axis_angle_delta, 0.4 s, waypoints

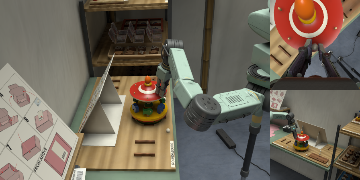R 541 -283 190, 13 -24 -96, -89 -45 0, 16. Base. Camera 933 808 916, -20 -83 -53, -96 27 -6

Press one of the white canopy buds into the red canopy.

position: 0.0 0.0 0.5; rotation: 0.86 0.51 0.09 0.6; gripper: 0.9
base: 0.0 0.0 0.0
